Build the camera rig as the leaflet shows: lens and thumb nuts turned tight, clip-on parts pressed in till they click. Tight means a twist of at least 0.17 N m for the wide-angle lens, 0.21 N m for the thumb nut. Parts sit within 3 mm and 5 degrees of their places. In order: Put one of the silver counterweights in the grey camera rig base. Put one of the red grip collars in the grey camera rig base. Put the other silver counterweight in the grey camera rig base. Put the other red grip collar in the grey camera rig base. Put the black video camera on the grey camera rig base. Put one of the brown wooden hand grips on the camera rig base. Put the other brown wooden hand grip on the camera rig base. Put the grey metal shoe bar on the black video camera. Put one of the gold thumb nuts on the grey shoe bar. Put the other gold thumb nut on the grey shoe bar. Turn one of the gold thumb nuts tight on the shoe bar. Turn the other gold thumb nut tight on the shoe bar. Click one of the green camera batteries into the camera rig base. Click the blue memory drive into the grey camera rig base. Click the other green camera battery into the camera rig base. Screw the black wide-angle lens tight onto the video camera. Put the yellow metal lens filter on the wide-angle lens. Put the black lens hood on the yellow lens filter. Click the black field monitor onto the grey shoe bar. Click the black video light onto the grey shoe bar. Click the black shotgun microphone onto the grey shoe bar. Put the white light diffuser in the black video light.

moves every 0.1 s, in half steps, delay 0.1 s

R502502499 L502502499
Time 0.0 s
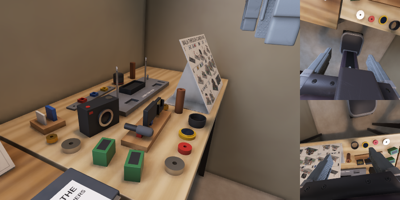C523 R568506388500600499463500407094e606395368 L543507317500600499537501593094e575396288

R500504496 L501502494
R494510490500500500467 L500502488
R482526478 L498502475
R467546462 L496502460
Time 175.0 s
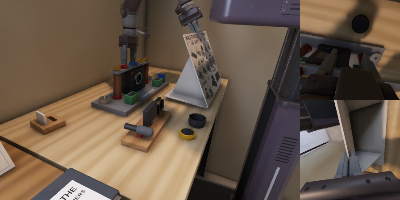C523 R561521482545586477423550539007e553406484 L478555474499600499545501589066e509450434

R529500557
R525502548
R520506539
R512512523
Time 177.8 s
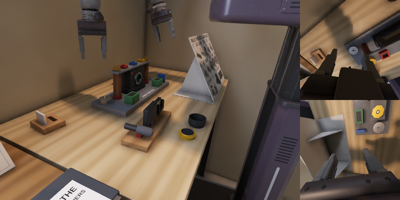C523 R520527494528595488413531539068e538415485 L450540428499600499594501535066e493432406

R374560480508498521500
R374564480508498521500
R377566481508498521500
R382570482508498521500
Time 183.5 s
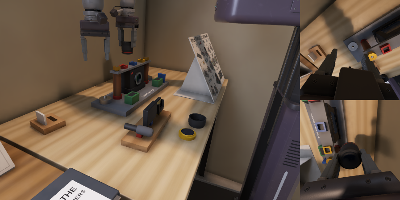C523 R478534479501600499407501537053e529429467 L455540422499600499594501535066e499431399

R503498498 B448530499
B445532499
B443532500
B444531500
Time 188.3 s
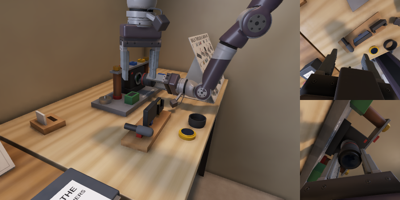C523 R504563447411501545467430437053e585501414 L496540372499600499594501535066e538431350

R484504512e488510507
R490502506
R489498505
R492500505
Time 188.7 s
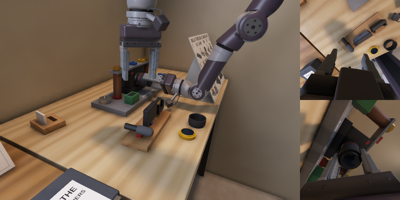C523 R500564449411499546468430437053e583504415 L496540372499600499594501535066e539432350

R495500503
hold
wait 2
R498500501499500503504
R497500502496500505500
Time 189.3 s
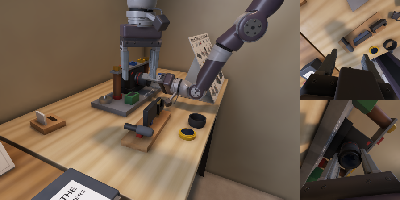C523 R499564449411500546467430437053e583505415 L496540372499600499594501535066e539432350

R495500503472500515500
R495500503443500529500
R495500503418500542500
R495500503405500548500e492494503 Le498498501
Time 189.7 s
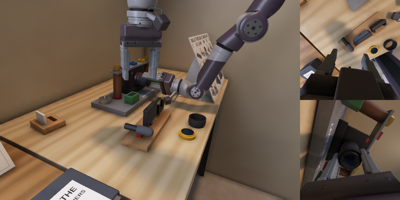C523 R499564449411500546476415454053e583505415 L496540372499600499594501535066e538432350

R497500502398498552500e486490504 Le498496501
R497500502395498555500
R496500500397498554500
R496500500400498551500
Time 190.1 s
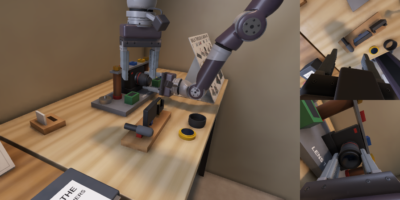C523 R499564449411500546512404524054e582504415 L496540372499600499594501535066e538432350

R496500500408498546500
R496500500420498541500
R496500500433498536500
R496500500444498528500
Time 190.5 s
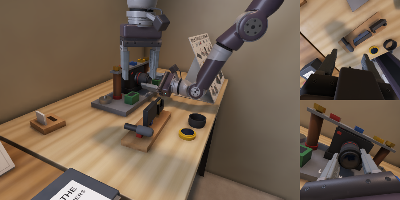C523 R499564449411501546539448576054e583504415 L496540372499600499594501535066e538432350

R497500502466498517504
hold
R497504499
hold
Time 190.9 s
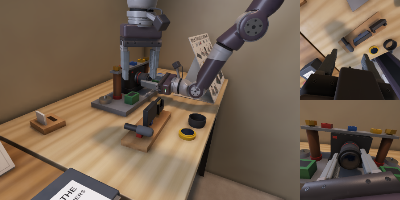C523 R499563450411500546544471585053e583504415 L496540372499600499594501535066e538432350

hold
hold
R497506499492500503511
hold
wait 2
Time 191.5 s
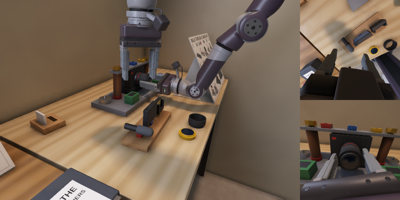C523 R498564450411501546544473586064e583505415 L496540372499600499594501535066e538432350

hold
hold
R505500497
R513502494
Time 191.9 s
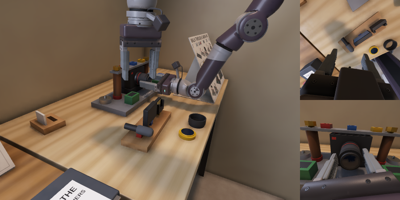C523 R498564450411501546544474586064e583505415 L496540372499600499594501535066e538431350

R528502485
R547500473501500497500e492466491
R550492456506496484503
R540480437513488461500
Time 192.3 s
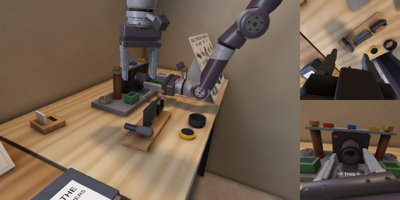C523 R504564447411502546544474586064e583501414 L496540372499600499594501535066e538431350

R531476426516478447500
R525478420514468444500
R525488416510458444500
R526496417509452447500
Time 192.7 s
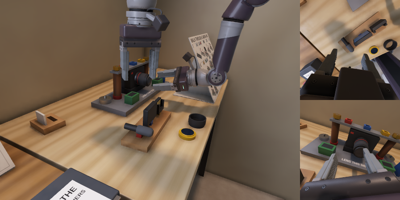C523 R511559432410529533518455587067e578476410 L496540372499600499594501535066e538431350

R530502417512450448500
R533506413520450445500
R535510409527448442500
R536514411532444442500
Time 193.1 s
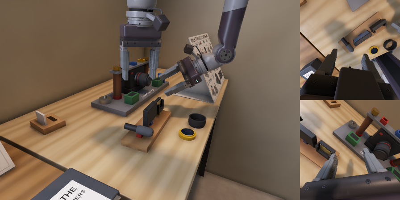C523 R517559414421561508469450581067e576457408 L496540372499600499594501535066e538431350

R537520413530440443500
R539524412527438442500
R541526415526436443500
R543530414524434445500
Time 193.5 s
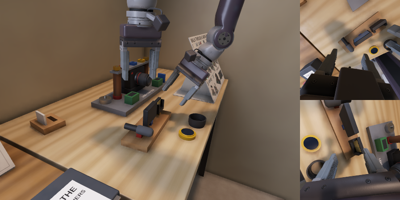C523 R525563395452588497421459546067e573447398 L496540372499600499594501535066e538431350

R540534421520436449500
R538538429517442456500
R530536443511454465500
R519526467505472478500
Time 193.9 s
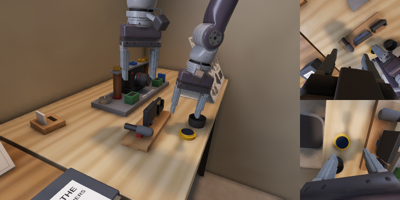C523 R533570379489599498401489499067e569451387 L496540372499600499594501535066e538431350

R511516484502486489500
hold
hold
hold
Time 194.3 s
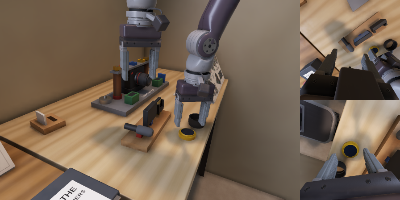C523 R535573374500600500401500485067e568456383 L496540372499600499594501535066e538431350

hold
hold
R501502502
hold
R501502502
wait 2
R500524500
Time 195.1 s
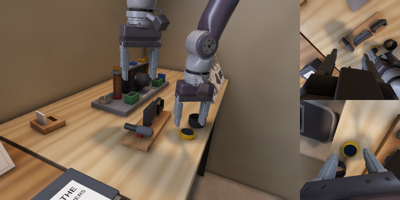C523 R535573374500600500401500486067e568456383 L496540372499600499594501535066e538431350

R500546500
R500550500
R500542500
R503526501
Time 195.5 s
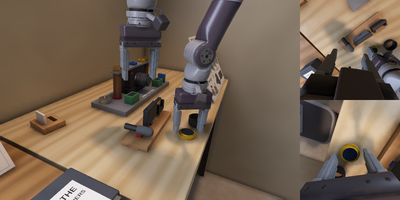C523 R534581374501600500401501486067e568464383 L496540372499600499594501535066e538431350

R502508499500500500460
R502500499500500500460
R503500501500500500460
R501502502500500500490
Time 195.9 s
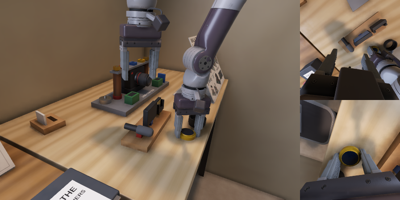C523 R535584374501600500401501486053e568467383 L496540372499600499594501535066e538431350

R501502502500500500490
R503502501498500501490
R503500501
R503500501500500500500
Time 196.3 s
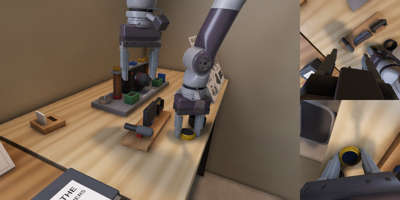C523 R535584374500600500401500486053e568467383 L496540372499600499594501535066e538431350

hold
R502496499
R500486500
R499464506500504504500
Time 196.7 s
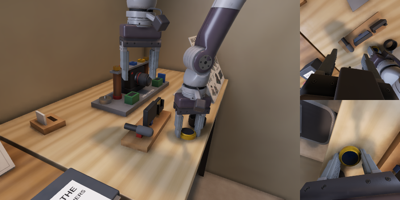C523 R535583374501600500401501485053e568466383 L496540372499600499594501535066e538431350

R496444517498508511500
R485440543492522529500
R473446569487534546500
R466456588482544558500
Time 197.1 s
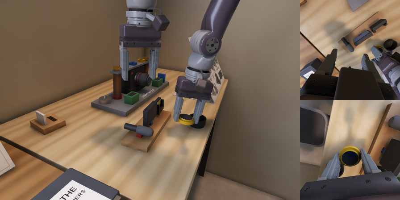C523 R532572380485599497401485497053e569454387 L496540372499600499594501535066e538431350

R462466600482548566500
R459476607484548569500
R461482607486548571500
R465486602487544570500
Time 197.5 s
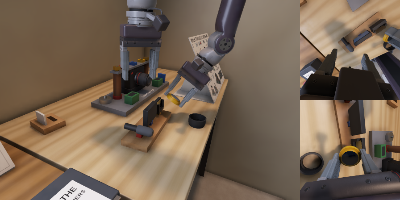C523 R523564401440580498424444533053e573450401 L496540372499600499594501535066e538431350

R468490603492542569500
R470494599503544564500
R475496596514544560500
R481498593517542558500
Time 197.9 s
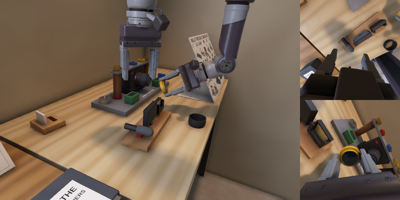C523 R516562423412544521471419551053e577467410 L496540372499600499594501535066e538431350

R482502592516540559500
R481510578508528550500
R479518561503514538500
R479514537499506522500
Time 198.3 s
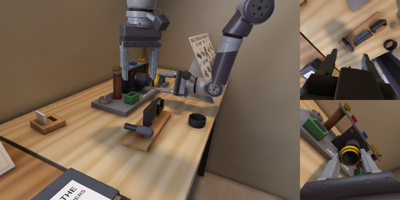C523 R511563441411506544516412545053e582491411 L496540372499600499594501535066e538431350

R483508518
R489502505
hold
hold
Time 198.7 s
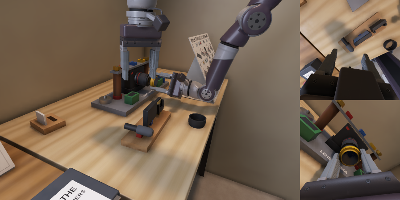C523 R508564445411501546522413545053e584500414 L496540372499600499594501535066e538431350

hold
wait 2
R501502497
hold
hold
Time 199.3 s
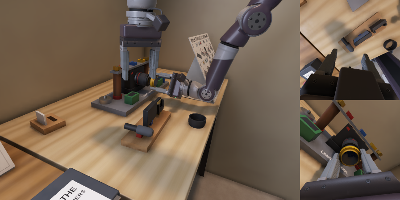C523 R508564445411501546522413545053e584500413 L496540372499600499594501535066e538431350

hold
R492502505
R485502510
R486500509
R492502505
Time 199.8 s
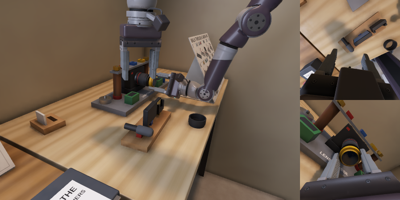C523 R506564446411501546522413545053e584501414 L496540372499600499594501535066e538431350

R490500504
R490500504
hold
hold
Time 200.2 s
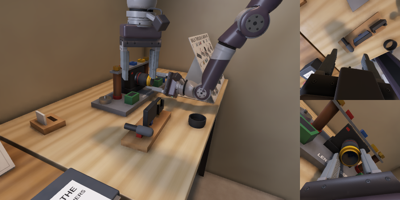C523 R504564447411501546522413545053e583502414 L496540372499600499594501535066e538431350

hold
R495502503
R492502505
R485500507
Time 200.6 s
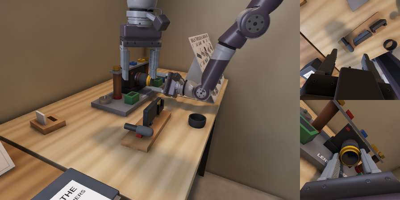C523 R504564447411501546522413545053e583502414 L496540372499600499594501535066e538431350

R480500510
R477500512
R474500514
hold
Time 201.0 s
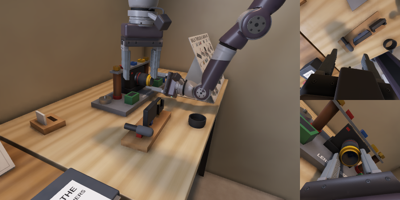C523 R503564447411501546522413545053e584503415 L497539371499600499594501535066e538432350

hold
R482502509
R490500506
R493502504
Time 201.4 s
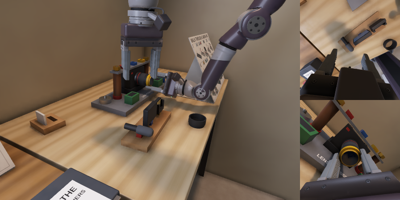C523 R503564447411501546522413545053e584503415 L496540372499600499594501535066e538432350

R497502502
hold
hold
R500502500
R503502498
